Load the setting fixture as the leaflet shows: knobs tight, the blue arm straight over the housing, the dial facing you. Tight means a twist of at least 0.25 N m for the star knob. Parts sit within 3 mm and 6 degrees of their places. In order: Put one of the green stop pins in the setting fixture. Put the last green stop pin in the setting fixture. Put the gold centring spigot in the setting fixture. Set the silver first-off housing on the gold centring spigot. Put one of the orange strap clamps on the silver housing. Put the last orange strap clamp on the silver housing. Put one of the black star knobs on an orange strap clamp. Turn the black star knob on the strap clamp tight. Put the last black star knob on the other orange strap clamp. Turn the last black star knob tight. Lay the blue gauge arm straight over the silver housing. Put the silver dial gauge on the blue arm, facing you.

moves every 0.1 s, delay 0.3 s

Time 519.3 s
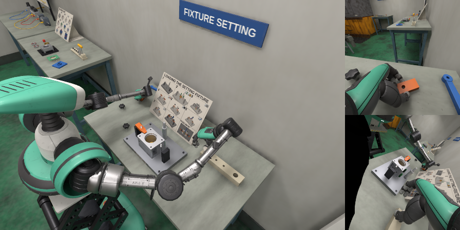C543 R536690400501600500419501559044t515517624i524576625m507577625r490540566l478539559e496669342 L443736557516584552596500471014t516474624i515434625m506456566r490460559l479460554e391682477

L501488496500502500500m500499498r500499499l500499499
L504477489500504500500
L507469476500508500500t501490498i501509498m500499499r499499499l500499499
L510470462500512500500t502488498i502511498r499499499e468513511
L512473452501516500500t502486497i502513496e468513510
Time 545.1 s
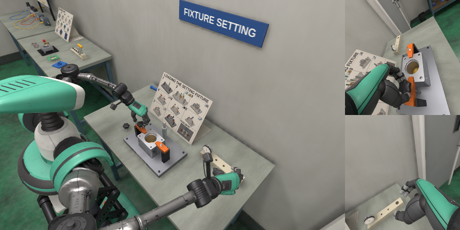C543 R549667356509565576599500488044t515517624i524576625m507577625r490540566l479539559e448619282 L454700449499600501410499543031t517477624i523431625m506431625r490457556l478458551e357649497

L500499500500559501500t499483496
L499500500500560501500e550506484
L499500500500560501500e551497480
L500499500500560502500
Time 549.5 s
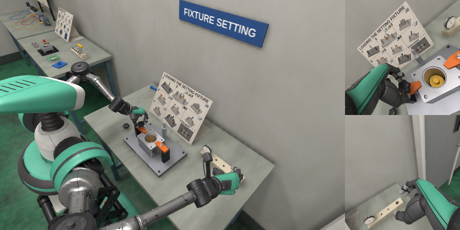C543 R549667356509565576599500488044t515517624i524576625m507577625r490540566l479539559e447619282 L455700449499600500427500432033t515478625i524431626m506429626r490460566l479461560e375643492

Lt501485497i499508498m500509497r500500497l501499497
Lr500500497
Lr500500497l500500498
Lt501485496r500500497l500500498
Lt501484496l500500498
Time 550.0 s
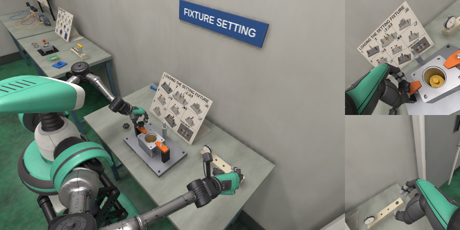C543 R549667356509565576599500488044t515517624i524576625m507577625r490540566l479539559e447619282 L455700449499600500427499432031t515477624i524431625m506430625r490460562l479461556e375643492

L499499500500502500500i499509498m500510497r500499497l500499498
L499499500500518500500l500499498
L500499500500539500500t501483496e465502511
L499499500500553500500r499499499l500499499
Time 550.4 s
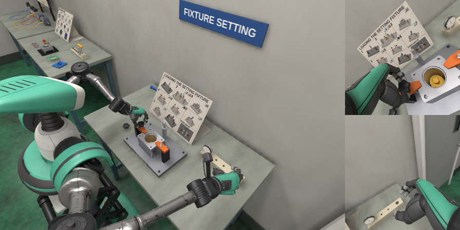C543 R549667356509565576599500488044t515517624i524576625m507577625r490540566l479539559e447619282 L455700449499600500426499432031t515477624i524431625m506430625r491460559l479460553e375643493

L499499500500556500500
L499499500499554499500
L500499500499551499500i498509498r500498499e482506503
L500499501499548499500
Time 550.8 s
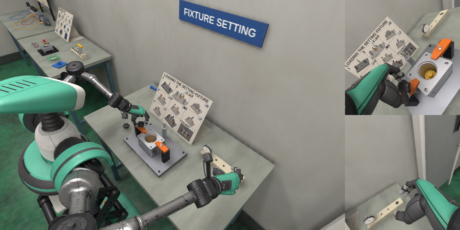C543 R549667356509565576599500488044t515517624i524576625m507577625r490540566l479539559e447619282 L454700449498600500405499470031t516477624i524431625m507430625r490459557l478459552e365644496

L500499501500548500500
L500500501500550500500
L500500500499553500500
L501500500499556501500
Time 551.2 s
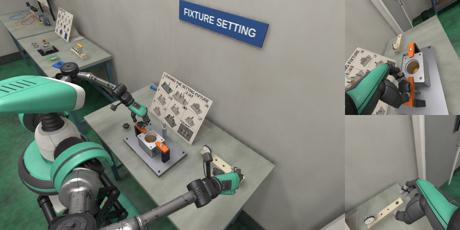C543 R549667356509565576599500488044t515517624i524576625m507577625r490540566l479539559e447619282 L454700449499600501411499546031t517477624i524431625m507430625r490457556l478458551e358648497

L501500500500557501500e545510488
L501500500500558501500t498483496
L500499500500558501500e550501480
L500500500500557501500
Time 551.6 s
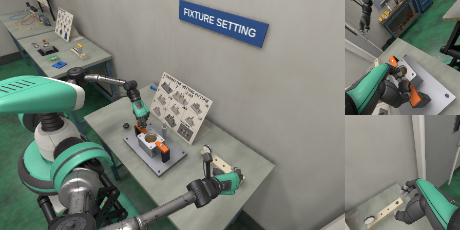C543 R549667356509565576599500488044t515517624i524576625m507577625r490540566l479539559e447619282 L454700449500600501456499590031t517477624i524431625m507430625r490457556l478458551e367654496

L501500499500557501500e547495473
L501499499500553501500t499488497i499506498m500506498e541490473
L501499499501534501500t500497500i500502500m500502500
L500499499501514501500t500501500i500499500m500499500
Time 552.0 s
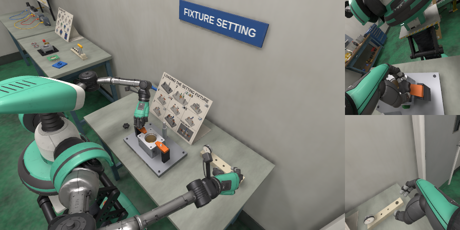C543 R549667356509565576599500488044t515517624i524576625m507577625r490540566l479539559e447619282 L454700449500600500541500591031t516477624i524431625m507430625r490457556l478458551e389655486

Lt499501500i500499500m500499500
Lt499502500i500498500m500498500
Lt499502500i500498500m500497500
Lt499506500i500494500m500494500r500501502l500501501
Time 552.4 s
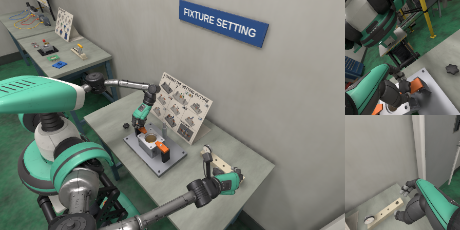C543 R549667356509565576599500488044t515517624i524576625m507577625r490540566l478539559e447619282 L454700449500600500573500568033t518478625i524430626m507429626r490457556l478458551e395653482

Lt499506500i499493500m500493500r500502504
L500500500t499504500r500503505l501502505
Lr500501506l501501504
Lt499500500r500500504
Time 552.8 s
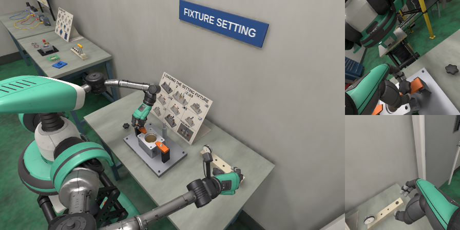C543 R549667356509565576599500488044t515517624i524576625m507577625r490540566l479539559e447619282 L454700449499600500574500568040t517481625i524426626m507426626r490457556l478459551e396653481

Lr500499503l500500502
L499500500500495500500r500500502
L499500500500476500500r500500502l500500502e484500512
L499500501500456499500l500500502
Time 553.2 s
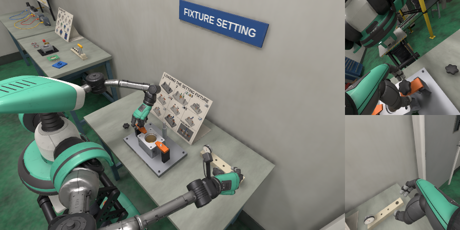C543 R549667356509565576599500488044t515517624i524576625m507577625r490540566l479539559e447619282 L455700449499600500574500568049t516485625i523421626m507421626r490459563l479460556e396653481

L499499502500445499500r500501501e457501527
L499499501499443499500
L499499500499443499500e451497522
L500499500499443499500
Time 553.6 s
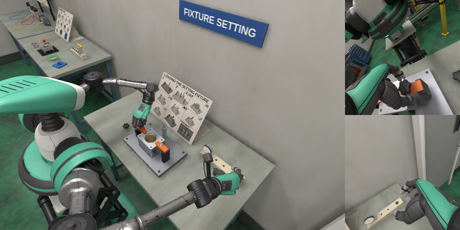C543 R549667356509565576599500488044t515517624i524576625m507577625r490540566l479539559e447619282 L454700449499600501542499591049t515485625i523421626m507420626r490459565l478461559e386653488

L500499500499443499500
L500499500499443499500e458485509
L499498499499447499500
L500498499500450499500
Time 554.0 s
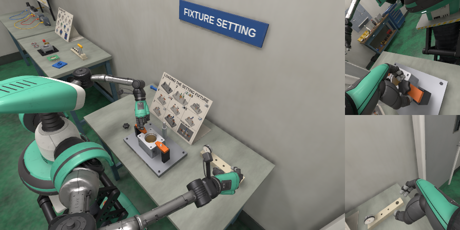C543 R549667356509565576599500488044t515517624i524576625m507577625r490540566l479539559e447620282 L454700449499600501466499594049t515485625i523421626m507420626r490460566l478461559e367652496

L500499499500453499500
L500499499500454499500
L500500499500453499500e505504500
L500500499500449499500e518512499
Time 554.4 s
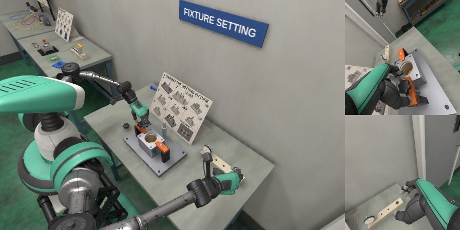C543 R548667356509565576599500488044t515517624i524576625m507577625r490540566l479539559e448619282 L454700449499600500412498548049t515485625i523421626m507420626r490460566l478461559e358644497

L500500500500445499500
L501499500501443500500
L501499499501449500500t500496500i500504500m500505500e546493487
L501499499501469500500t500495500i500505500m500506500
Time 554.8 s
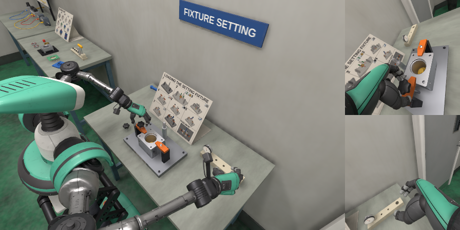C543 R549667356509565576599500488044t515517624i524576625m507577625r490540566l479539559e447620282 L454700449499600499402499483049t515485625i523421626m507420626r490460566l478461559e363646496

Lt500495500i500505500m500506500
Lt500495500i500506500m500506500
Lt500495500i500506500m500506500
Lt500495500i500506500m500506500
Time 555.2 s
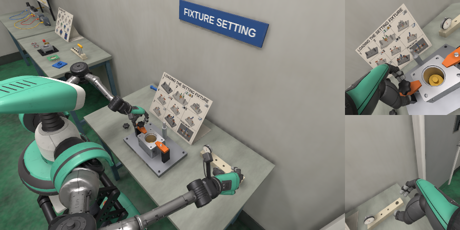C543 R549667356509565576599500488044t515517624i524576625m507577625r490540566l479539559e447619282 L455700449500600500426500432041t515481625i523425626m507425626r490460566l478461559e375644493

L500500499t500497499i500502499m500503499
Lt500491498i500504499m499505498r500500499l501500499
Lt501484496i499507498m499508497r500500497l501500497
Lt501482495i499509498m500509496
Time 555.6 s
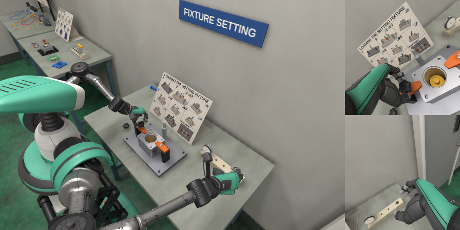C543 R549667356509565576599500488044t515517624i524576625m507577625r490540566l479539559e447619282 L454700449500600500426500433034t516479625i524430626m507430626r490460566l478461559e375644493

Lt501482496i499510498m500510497r500500497l501500498
Lr500500497l500500498
Lm500510497l500500498
Lr500500497l500500498
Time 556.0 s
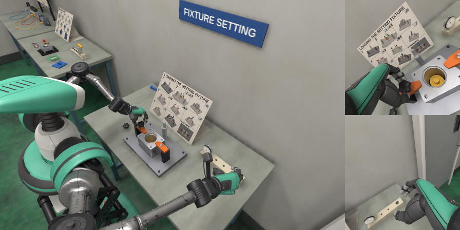C543 R549667356509565576599500488044t515517624i524576625m507577625r490540566l479539559e447619282 L454700449500600500426500433031t515477624i524430625m506430626r490460563l479460557e375644493

hold
Lt502482496r500499497l500499498
L500500500500515500500
L500500500500537501500
L499500500500552500500r499499499l500499499e457506511
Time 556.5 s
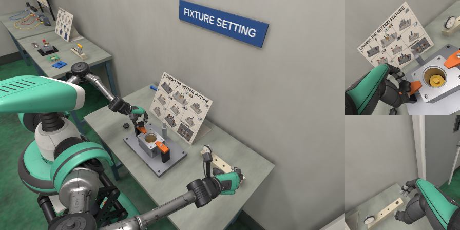C543 R549667356509565576599500488044t515517624i524576625m507577625r490540566l479539559e447619282 L454700449500600500426500433031t515477624i524431626m506431626r490460559l479460554e375644493

L499500500500556500500
L499500500500555500500
L499500500499552500500r500499499l500499499
L499500500499550500500
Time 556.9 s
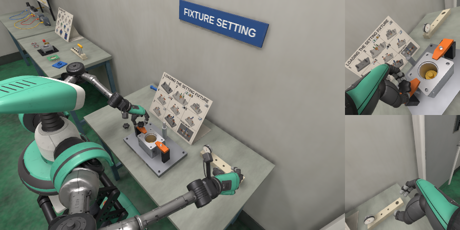C543 R549667356509565576599500488044t515517624i524576625m507577625r490540566l479539559e447619282 L454700449499600501403499477031t516477625i524431626m506431626r490459557l478459552e361646497

L499500500499549500500
L499500500499550500500
L499500500500553500500e527514496
L499500500500556500500
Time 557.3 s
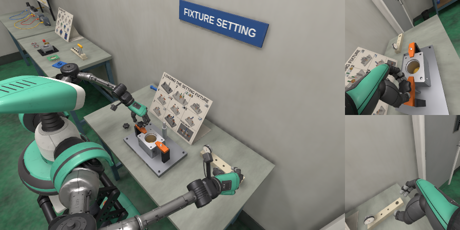C543 R549667356509565576599500488044t515517624i524576625m507577625r490540566l479539559e447619282 L454700449499600501411499546031t516477625i524431626m506431626r490458556l478458551e358650497

L499500500500557501500
L499500500500557501500e548505484
L499500500500558500500
L499500500500558500500
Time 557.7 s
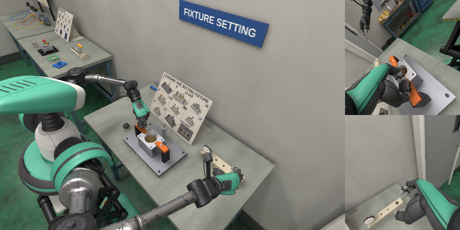C543 R549667356509565576599500488044t515517624i524576625m507577625r490540566l479539559e447619282 L454700449500600501456499590031t516477625i524431626m506431626r490458556l478458551e367654496

L499500500501557500500e546496474
L499500500501552500500t500488497i499507498m500507497r500499500e538488476
L499500500501533501500t500496499i500502499m500502499e523486484
Lt500501500i500499500m500499500r500501500
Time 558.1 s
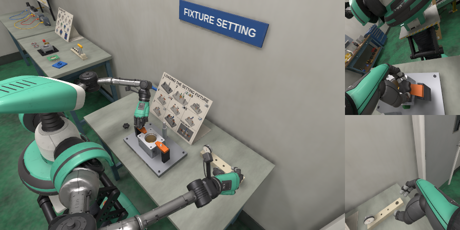C543 R549667356509565576599500488044t515517624i524576625m507577625r490540566l479539559e447619282 L454700449500600499542501591031t516477625i524431626m506431626r490458556l478458551e390656486

L499500500501502500500i500498500m500498500r500501500
L499500501t500501500i500498500m500497500
Lt500501500i500497500m500497500
Lt500505500i500494500m500494500r500500502l500501501
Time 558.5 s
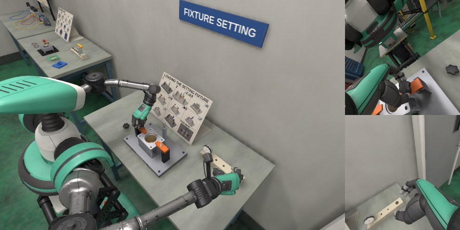C543 R549667356509565576599500488044t515517624i524576625m507577625r490540566l479539559e447619282 L454700449499600500574501568034t516479625i524430625m506430626r490458556l478458551e396652482

Lt500507500i500493500m500493500r500500504l500501503
Lt499505500r500501503l500501504
Lt499502500r500501506l501502506
hold
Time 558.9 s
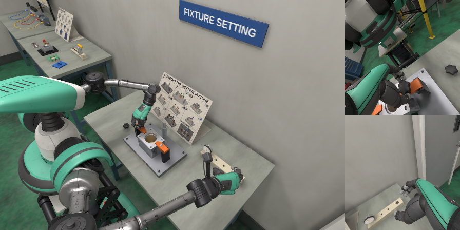C543 R549667356509565576599500488044t515517624i524576625m507577625r490540566l479539559e447619282 L454700449499600500574500568040t516481625i524426625m506426626r490458557l478458551e396652482

Lr500500504l500500502
L500500499500495500500t500499500r500500502l500500502e497494502
L500500499500476500500r500500502e485493511
L500500500500456500500
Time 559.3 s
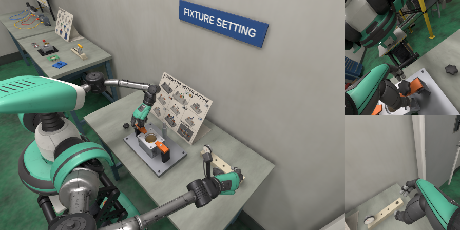C543 R549667356509565576599500488044t515517624i524576625m507577625r490540566l479539559e447619282 L454700449499600500574500568050t515486625i524421625m506421626r490460563l478460557e396652482

L499500502500445499500
L499500502499443499500
L499499501499443499500
L500499500499443499500e450494518
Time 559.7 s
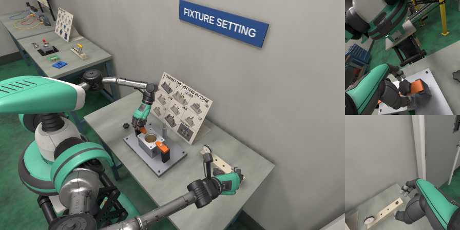C543 R549667356509565576599500488044t515517624i524576625m507577625r490540566l479539559e447619282 L454700449499600501551500586049t515485625i524421625m506421626r490460566l478460559e390651486

L500499499500443499500
L500499499499443499500
L499499499499447499500e468479504
L499499500499452499500
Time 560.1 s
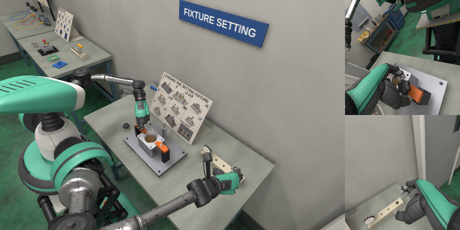C543 R549667356509565576599500488044t515517624i524576625m507577625r490540566l478539559e447620282 L454701449499600501466499594049t515485625i524421625m506421626r490460566l478460559e367649496

L500498500500454499500
L500499499500455499500e496489498
L500499499500454499500e503501500
L500500499500451499500
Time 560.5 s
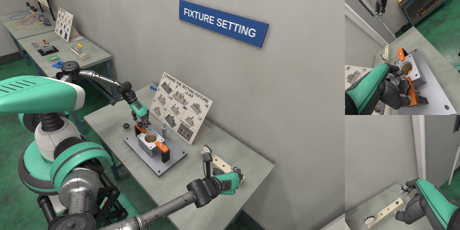C543 R549667356509565576599500488044t515517624i524576625m507577625r490540566l479539559e447619282 L454701449498600500417499556049t515485625i524421625m506421626r490460566l478460559e359643497

L501501500500447500500
L502498500501445500500
L501499500501447500500t500497500i500503500m500503500
L500500499501465500500t500495500i500505500m500506500
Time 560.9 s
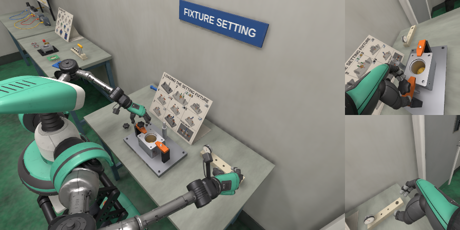C543 R549667356509565576599500488044t515517624i524576625m507577625r490540566l478539559e447620282 L454701449499600499400499495049t515485625i524421625m506421626r490460566l478460559e359641496

L500500500501484500500t500495500i500505500
Lt500495500i500505500m500506500
Lt500495500i500505500m500506500
Lt500495500i500505500m500506500
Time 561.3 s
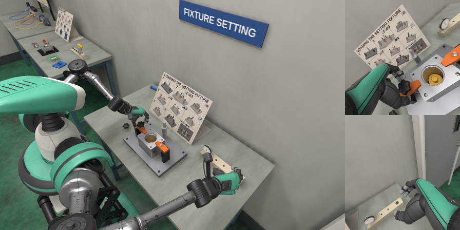C543 R549667356509565576599500488044t515517624i524576625m507577625r490540566l479539559e447619282 L454701449500600499424500435044t515483625i524424625m506424626r490460566l478460559e374640493

Lt500499499i499505500m500501499
Lt500495499i499502500m500503499
Lt501488498i499504499m500506498r500500498l501500498
Lt501481496i499507498m500509497r500500497
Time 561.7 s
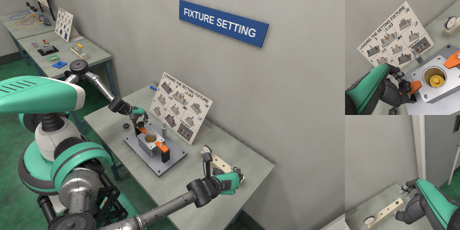C543 R549667356509565576599500488044t515517624i524576625m507577625r490540566l479539559e447620282 L454700449500600500427500432034t515478625i524429626m506429626r490460566l478460559e375640492

Li499508498r500500497l501500497
Lt501481495i499509498m499511497r500500497
Lr500500497l500500498
Lr500500497l500500498
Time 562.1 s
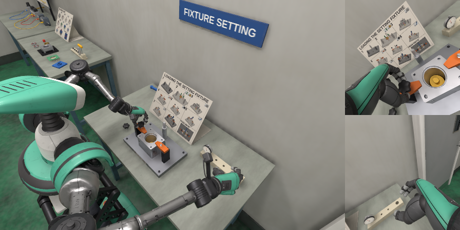C543 R549667356509565576599500488044t515517624i524576625m507577625r490540566l479539559e447620282 L454701449500600500427500432032t515477625i524430626m507430626r490460564l479460558e375640492

Li499509498r500500497l500499498
hold
L500500500500512500500r500499497l500499498e489497503
L500500500500533501500
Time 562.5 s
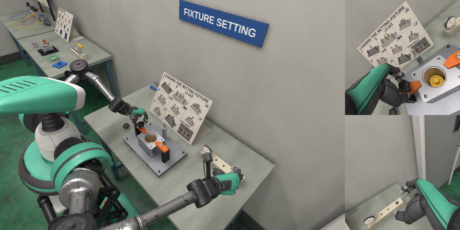C543 R549667356509565576599500488044t515517624i524576625m507577625r490540566l479539559e447620282 L454701449500600500427500432031t515476625i524430626m506430626r490460561l479460555e375640492

L499500500500549501500
L499500500500554500500r499499499l500499498
L499500500499553499500e468504506
L499500500499550499500
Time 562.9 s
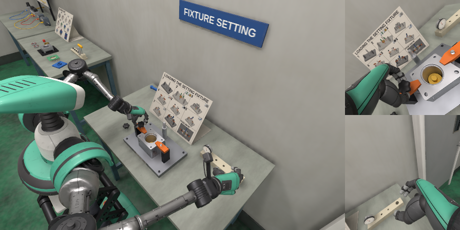C543 R549667356509565576599500488044t515517624i524576625m507577625r490540566l479539559e448619282 L454701449499600500415499447031t515477625i524431625m506430626r490459557l478459552e370639494

L500499500499547500500r500498499
L500499500500546500500
L500500500500547500500e510509500
L500500500500550500500
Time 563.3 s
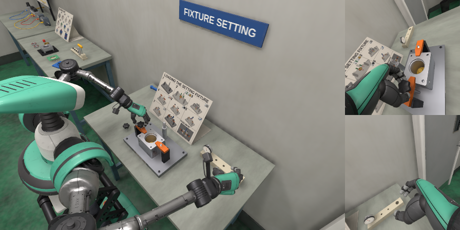C543 R549667356509565576599500488044t515517624i524576625m507577625r490540566l479539559e447620282 L454701449499600501401499517031t516476624i524430626m506430626r490458556l478458551e358642497

L500500500500553501500
L500500500499556501500e540517492
L500500500500557501500
L500500500500558500500
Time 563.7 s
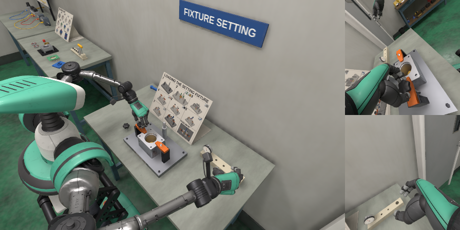C543 R549667356509565576599499488044t515517624i524576625m507577625r490540566l479539559e447619282 L454701449500600501431499573031t516476625i524431626m505431626r490457556l478458550e361646497

L499500499500558500500t499482496e549503479
L499500499501557501500
L500500499501557501500
L500500499501546501500t500490498i499504499m500505498e533497477
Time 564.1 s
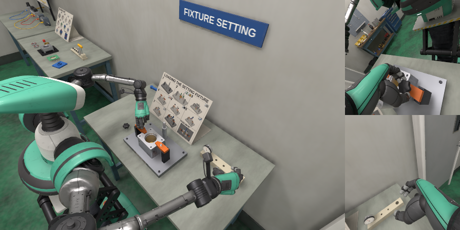C543 R549667356509565576599500488044t515517624i524576625m507577625r490540566l479539559e447619282 L454701449500600500502500600031t516476625i524431626m505431626r490457556l478458550e378652492

L500500499501525501500t500499500i500499500m500499500
Lt499500500
L499500500501501500500t499501500i500498500m500498500
Lt499501500i500498500m500498500
